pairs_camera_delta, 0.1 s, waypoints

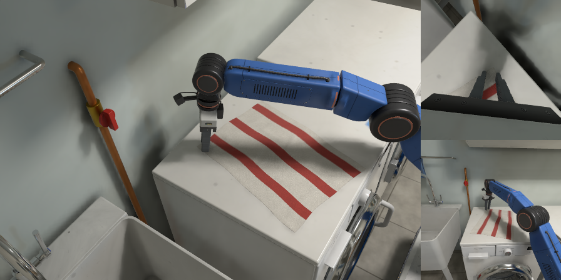R -16 11 1261, -6 68 73, -4 -73 68, 28. Camera 939, -10 -68 -73

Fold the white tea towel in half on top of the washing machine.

position x=+10 y=+3 z=+0 rotation rx=+0.1 ry=+0.0 rz=+0.1 grip=-10
